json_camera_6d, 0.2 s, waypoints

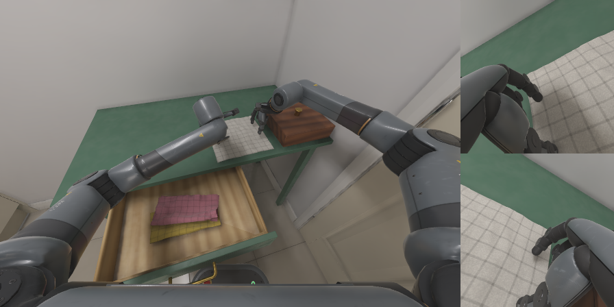R 124 -127 709, -13 70 70, -19 -71 68, 41, tips 16 7 123, 27 85 125, 6 44 75, -13 40 67. L -68 -79 670, 14 63 77, 42 67 -62, 40, tips 17 -8 124, 27 -85 125, 6 -44 75, -13 -40 67. Base. Head 0 49. Camera 1285, 0 -66 -75
{"right": {"position": [0.124, -0.127, 0.709], "rotation": [-0.973, 0.041, -0.228, -0.189, -0.711, 0.678], "gripper": 0.041, "thumb": [0.016, 0.007, 0.123], "index": [0.027, 0.085, 0.125], "middle": [0.006, 0.044, 0.075], "ring": [-0.013, 0.040, 0.067]}, "left": {"position": [-0.068, -0.079, 0.670], "rotation": [0.899, -0.404, 0.170, 0.416, 0.665, -0.620], "gripper": 0.040, "thumb": [0.017, -0.008, 0.124], "index": [0.027, -0.085, 0.125], "middle": [0.006, -0.044, 0.075], "ring": [-0.013, -0.040, 0.067]}, "base": [0.000, 0.000, 0.000], "head": [-0.001, 0.851]}

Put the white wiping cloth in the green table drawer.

{"right": {"position": [0.124, -0.121, 0.716], "rotation": [-0.973, 0.041, -0.228, -0.188, -0.713, 0.675], "gripper": 0.040, "thumb": [0.017, 0.007, 0.123], "index": [0.027, 0.085, 0.125], "middle": [0.006, 0.044, 0.075], "ring": [-0.013, 0.040, 0.067]}, "left": {"position": [-0.069, -0.074, 0.678], "rotation": [0.899, -0.404, 0.170, 0.416, 0.666, -0.619], "gripper": 0.040, "thumb": [0.017, -0.008, 0.124], "index": [0.027, -0.085, 0.125], "middle": [0.006, -0.044, 0.075], "ring": [-0.013, -0.040, 0.067]}, "base": [0.000, 0.000, 0.001], "head": [-0.002, 0.851]}
